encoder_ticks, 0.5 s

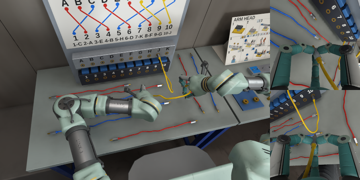R joints 90 53 -75 137 101 -104 -105, 474 -187 1050, 57 16 -80, -59 -60 -54, 9, tips 0 -14 131, 10 6 132, -10 5 131. L joints 86 20 -91 127 83 -119 -51, 505 13 979, 68 -10 -72, 69 -24 68, 9, tips 0 14 131, 11 -4 130, -10 -4 131. Torso joints 353. Base. Camera 74 168 1698, 55 -16 -82, -23 -97 3
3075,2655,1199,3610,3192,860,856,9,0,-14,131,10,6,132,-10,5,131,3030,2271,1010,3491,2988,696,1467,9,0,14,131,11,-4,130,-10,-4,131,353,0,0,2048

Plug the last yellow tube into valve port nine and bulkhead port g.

3027,2680,1292,3531,2962,939,531,0,0,-4,124,-5,-4,118,5,-4,119,2867,2173,855,3247,2323,825,1592,0,0,4,125,-4,5,115,2,4,121,353,0,0,2048
